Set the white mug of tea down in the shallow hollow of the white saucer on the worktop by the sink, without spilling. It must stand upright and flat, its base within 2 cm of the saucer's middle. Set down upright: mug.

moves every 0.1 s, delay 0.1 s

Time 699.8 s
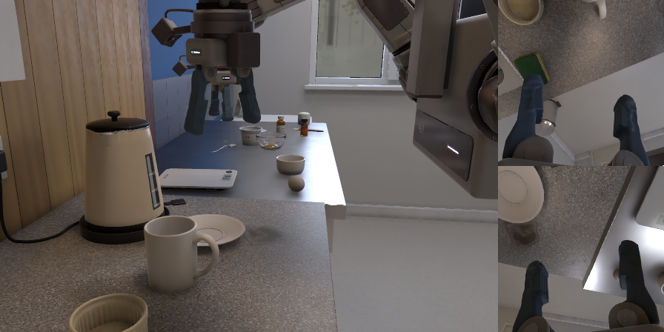C515 R485535475500600500461500592072e547460462 L492522371500600506574496567072e534458327

hold
B498496504
B495487513
B490474526
B485461538
B481450548
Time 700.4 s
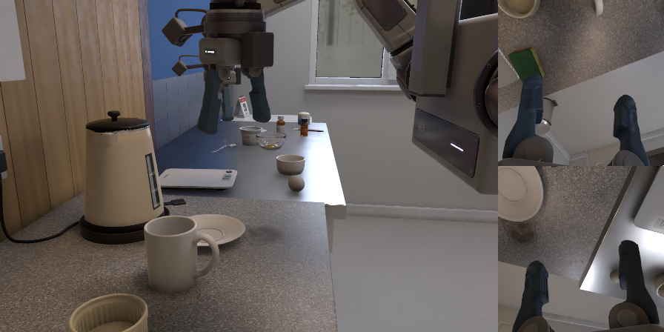C515 R485535476500600500456500590072e547460465 L497522372500600506571496570072e539458329

B479443554
B478440558
B478442557
B480446553
B482453546
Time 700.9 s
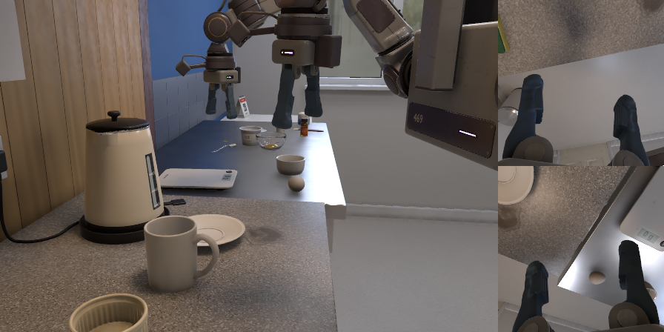C515 R485535483500600500439500580072e548460483 L517522384499600506556495583072e566458349

B486463536
B491476524
B496490511
hold
hold
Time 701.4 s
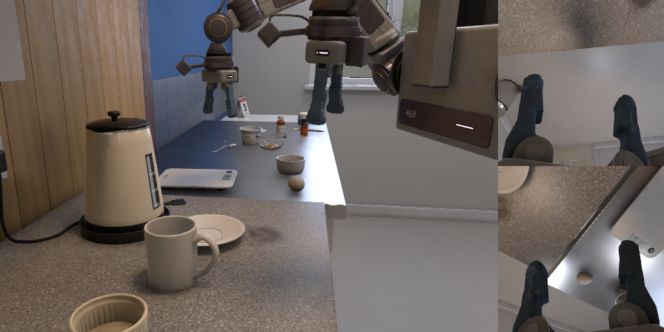C515 R484535485500600500432500573072e546460494 L526522390498600506547496588072e581458363

hold
hold
hold
L492506500501498503460
L481512501502496507500
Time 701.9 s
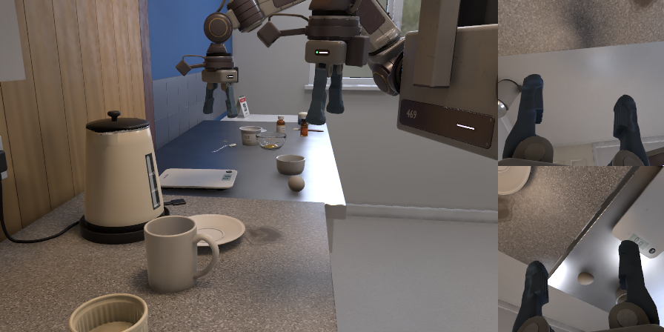C515 R484535485500600500432500573072e546460494 L526522390498600506547496588072e580458362

L466520501503494512500
L454526502504492515500
L445529502505491517500
L442531502505490519500
L441533502505490519500
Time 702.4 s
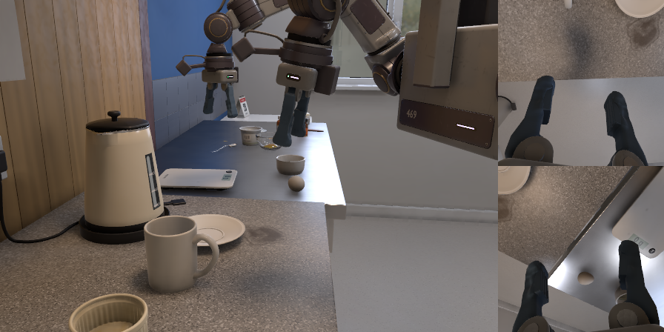C515 R484535485500600500432500573072e546460494 L511531391482598510540498592047e574463360

L442535502505490520500
L446540502505490520500
L453543502505491519500
L466540501505491518500
L479533501504493515500
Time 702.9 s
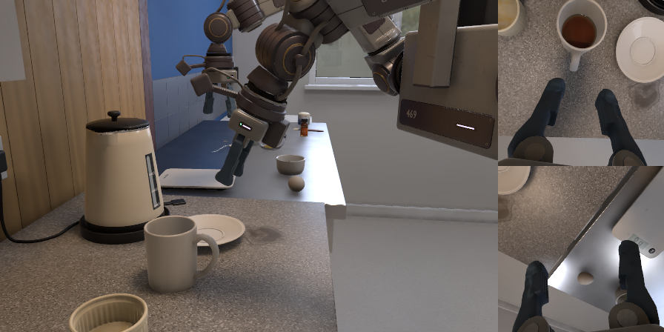C515 R484535485500600500432500573072e546460494 L491545392458590512528500596032e564473359

L490521500503495511500
L496512500
hold
hold
hold
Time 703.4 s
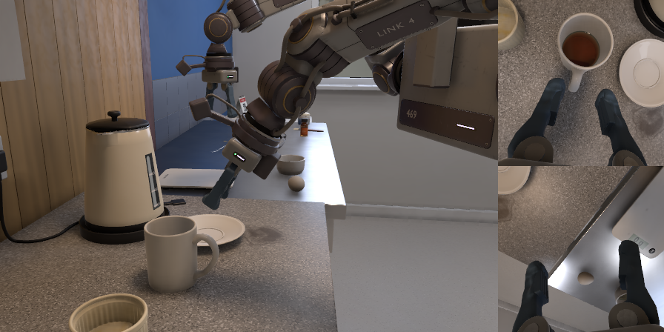C515 R484535485500600500432500573072e546460494 L487552392448584512523500597032e561480357

hold
L496510500
L493520501
L489533502500499500500
L487541503
L487543503
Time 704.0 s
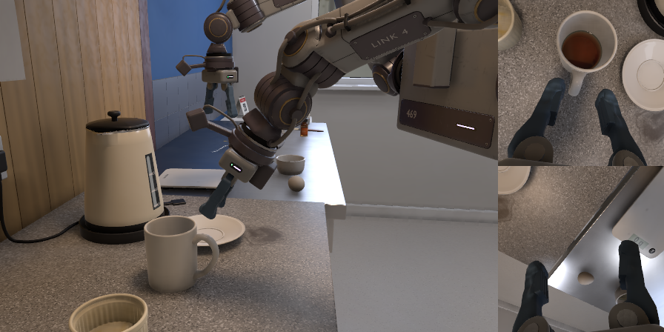C515 R484535485500600500432500573072e546460494 L485557392448584512523500597032e559483358

L489540503
L492532502
L495523501
L497513500
hold
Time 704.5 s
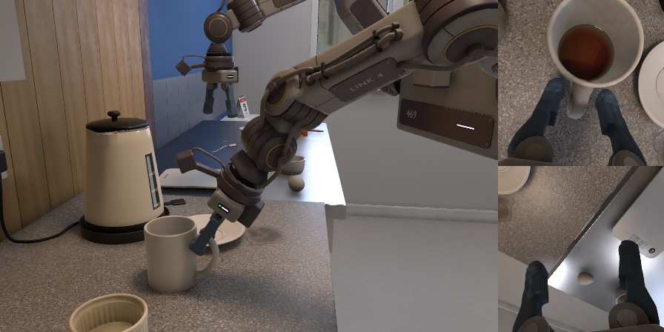C515 R484535485500600500432500573072e546460494 L481572393448584512522500598032e552492361

hold
hold
hold
L500500500500500500468
hold
hold
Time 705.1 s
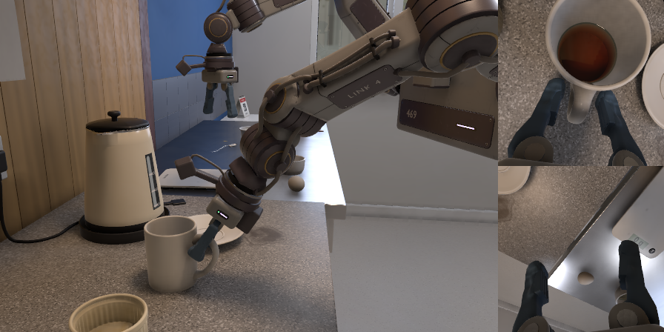C515 R484535485500600500432500573072e546460494 L481573393447584512522500598031e552493361

hold
hold
hold
hold
hold
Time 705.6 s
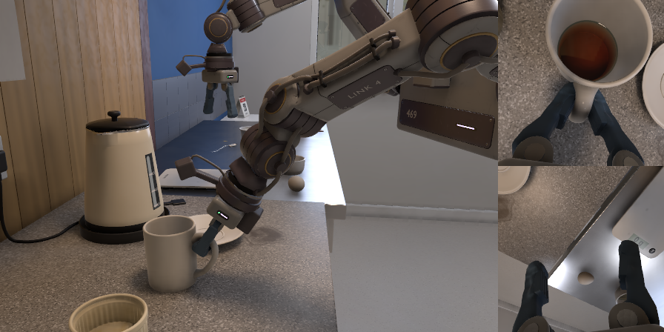C515 R484535485500600500432500573072e546460494 L481573393448584512522500598004e552493361

hold
hold
L500497500
L500493500
L500485500
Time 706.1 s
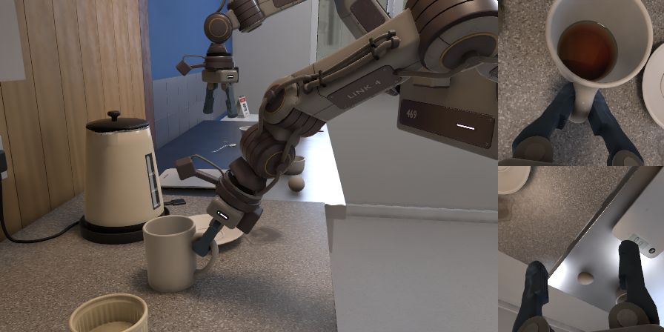C515 R484535485500600500432500573072e546460494 L481573393448584512522500598003e552493361

L499475500
L499468500
L499466500
L500471500
hold
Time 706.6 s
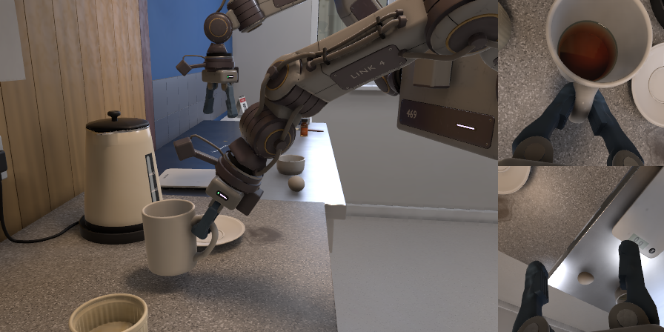C515 R484535485500600500432500573072e546460494 L481565393448585512522500597003e554488361

hold
hold
hold
hold
hold
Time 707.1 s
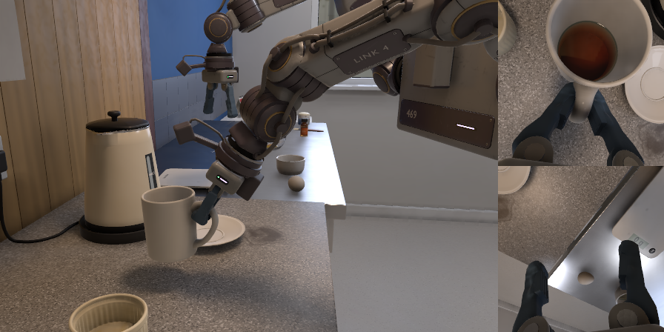C515 R484535485500600500432500573072e546460494 L481560393448585512522500597003e555486361

hold
L498498499
hold
hold
hold
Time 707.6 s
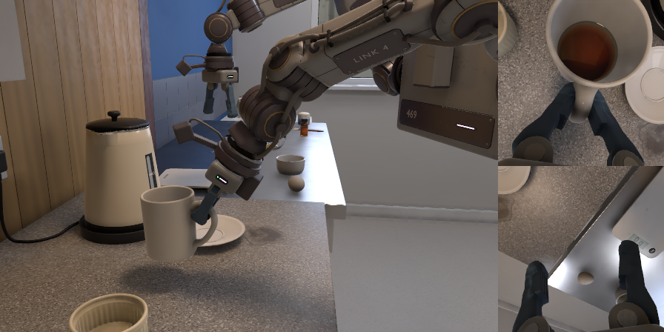C515 R484535485500600500432500573072e546460494 L481560393448585512522500598003e555486361

hold
L502498507500502501500
L504497516500504501500
L508497534500507501500
L511498550500509501500
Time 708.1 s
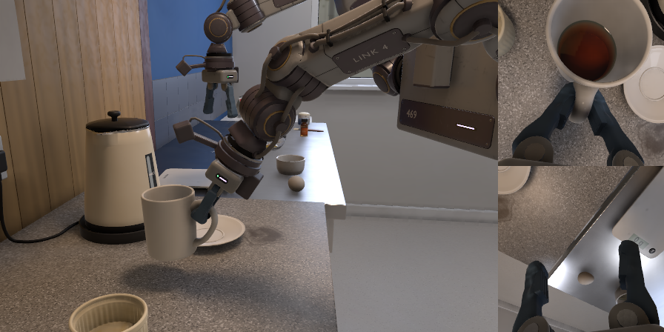C515 R484535485500600500432500573072e546460494 L481560394448584513524500597003e555485361

L515500562501511501500
L516503567501511501500
L517508565501512501500
L515512561500512501500
L512513548500511501500
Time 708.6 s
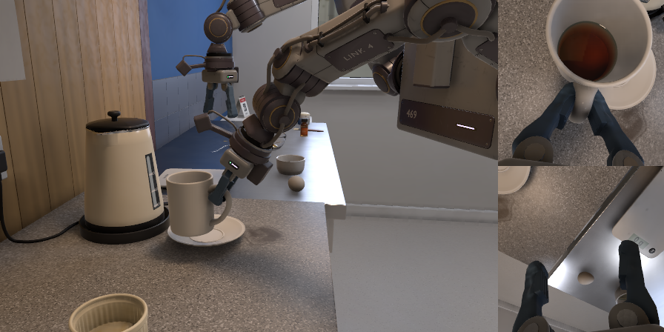C515 R484535485500600500432500573072e546460494 L486561416450584519536500593003e552485370

L508512534500509501500
L505508519
hold
hold
hold
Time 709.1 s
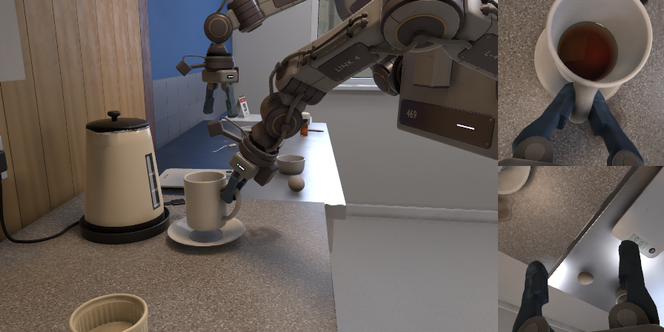C515 R484535485500600500432500573072e546460494 L490565429452584524546501589003e549487377

hold
L499506501
L498512502
L498516502
L499515501
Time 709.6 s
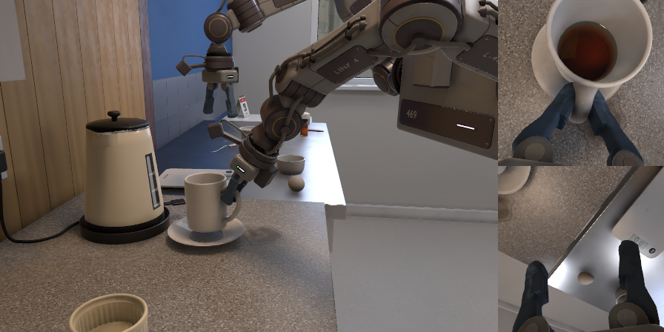C515 R484535485500600500432500573072e546460494 L490568430452584525546501589003e548489378

L499511500
L500507500
hold
L500501500
hold
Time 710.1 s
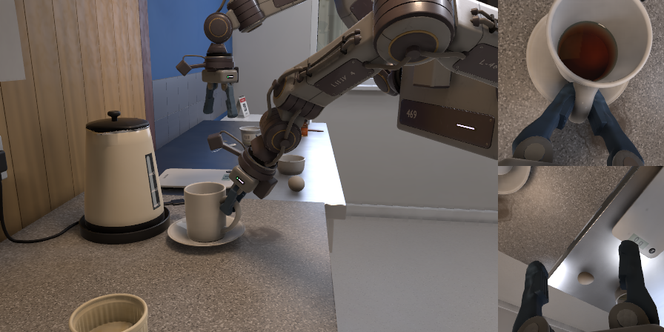C515 R484535485500600500432500573072e546460494 L490571430451584525546501589003e548491378

hold
L499502500500500499516
hold
hold
hold
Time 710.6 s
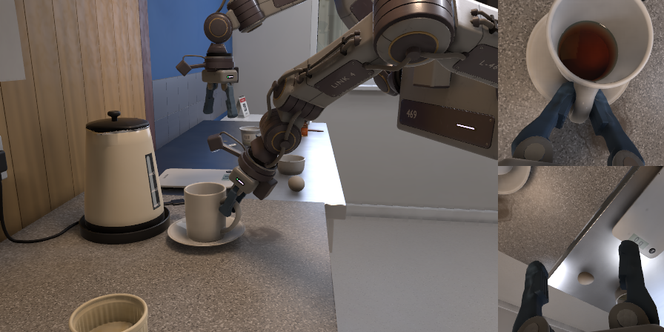C515 R484535485500600500432500573072e546460494 L489572430452584525546500589016e547492378

hold
hold
L501496499500500500525
L503488498
L506474497
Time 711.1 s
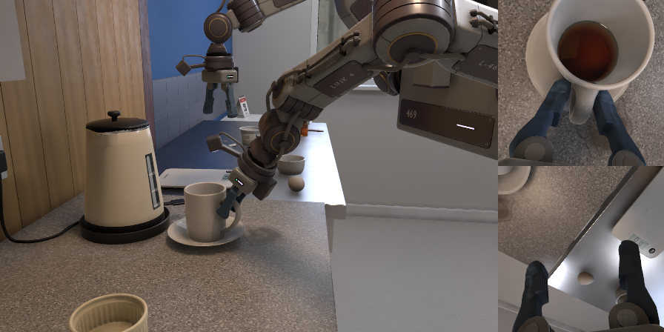C515 R484535485500600500432500573072e546460494 L489572430452584525546500589022e547492378

L510458495
L513445493
L516438492
L515440492
L513448494
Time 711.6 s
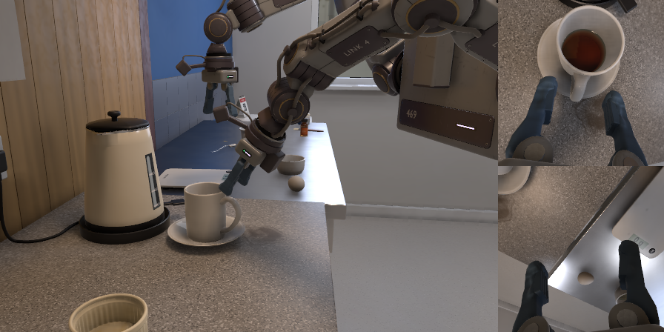C515 R484535485500600500432500573072e546460494 L494554427452584525546500589047e554479373

L509462496
L506478497
hold
hold
L500499500
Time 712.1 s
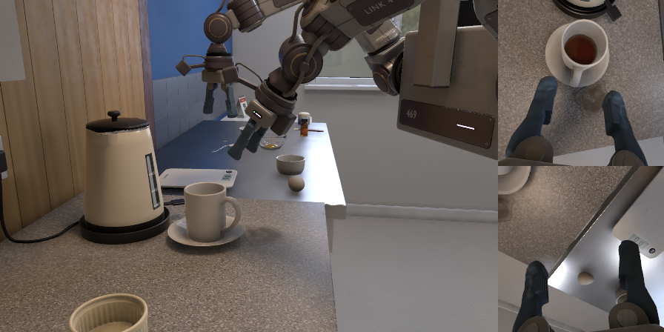C515 R484535485500600500432500573072e546460494 L497542426452584525546500589047e558473371

hold
hold
hold
hold
hold
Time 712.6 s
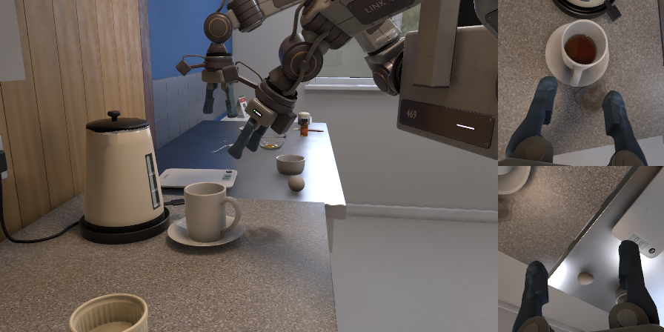C515 R484535485500600500432500573072e546460494 L497542426452584525546500589047e559473371

hold
hold
hold
hold
hold
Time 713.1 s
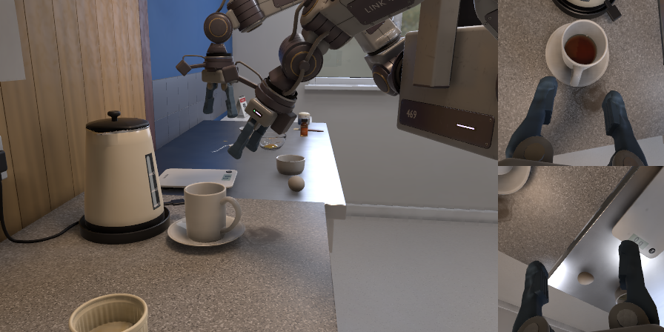C515 R484535485500600500432500573072e546460494 L497542426452584525546500589047e558473371

done
